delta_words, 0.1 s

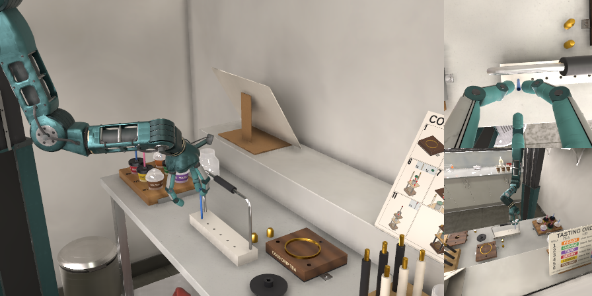R -87 617 1268, 31 94 15, -3 17 -98, 41, tips 0 -15 153, 13 8 153, -48 28 152. Base. Camera 736, -1 36 93, 100 3 0

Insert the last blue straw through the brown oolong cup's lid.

R close 4t500504500i498500500m500500500 B500500500
